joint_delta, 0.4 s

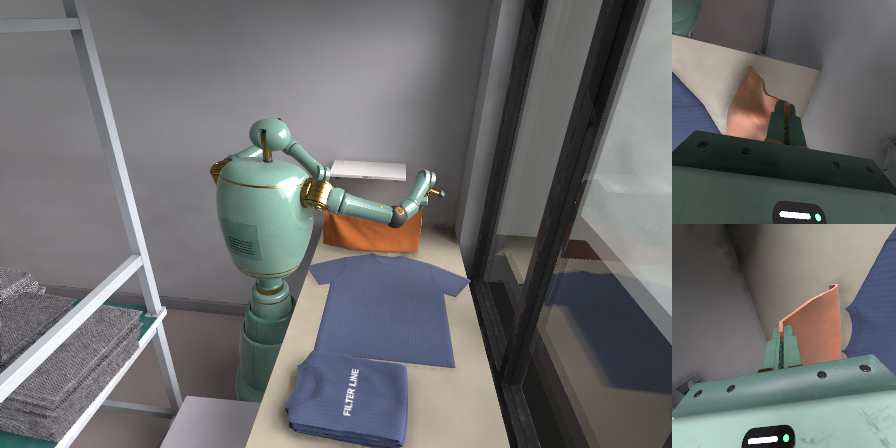R joints 52 62 -26 75 105 -99 -81, 555 -513 1039, 41 16 -90, -84 -32 -44, 3. L joints 116 -11 -109 101 116 -98 72, 387 -75 1037, 41 16 -90, 84 33 44, 3. Torso joints 364. Base. Camera -1191 -948 1877, 79 40 -47, 46 -89 1

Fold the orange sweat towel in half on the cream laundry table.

R482439520449428607422497 L468497440478412508505497 B500500500
